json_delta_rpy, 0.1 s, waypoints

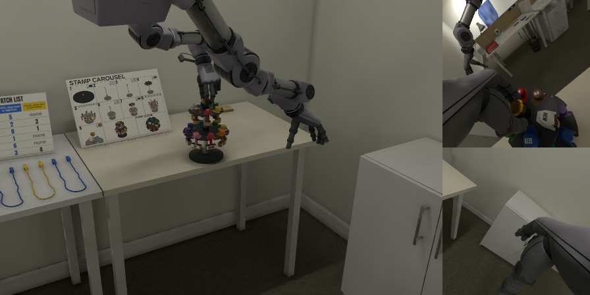R 604 17 991, 0 0 -100, 100 0 0, 96, tips 15 -12 123, 26 105 124, 5 106 125, -16 106 122, -40 102 103. L 448 434 1045, 0 2 -100, 9 100 2, 37, tips 15 -21 124, 23 -73 125, 5 -73 125, -11 -40 66, -27 -38 59. Base. Camera -342 -1100 1608, 45 80 -41, 87 -49 1

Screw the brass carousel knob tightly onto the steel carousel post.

{"right": {"position": {"x": 0.0, "y": -0.5, "z": 0.0}, "rotation": {"roll": 0.0, "pitch": -0.1, "yaw": 0.0}}, "left": {"position": {"x": 0.0, "y": -2.6, "z": 0.8}, "rotation": {"roll": -0.7, "pitch": -0.1, "yaw": 27.0}, "grip": 0.38, "thumb": {"thumb_x": -0.3, "thumb_y": 0.6, "thumb_z": 0.0}, "index": {"index_x": 0.1, "index_y": 0.1, "index_z": 0.0}, "middle": {"middle_x": 0.0, "middle_y": -0.5, "middle_z": 0.0}, "ring": {"ring_x": -0.1, "ring_y": 0.0, "ring_z": 0.1}, "little": {"little_x": -0.2, "little_y": 0.0, "little_z": -0.6}}, "base": {"forward": -0.1, "left": 0.0, "turn_left": 0.0}}
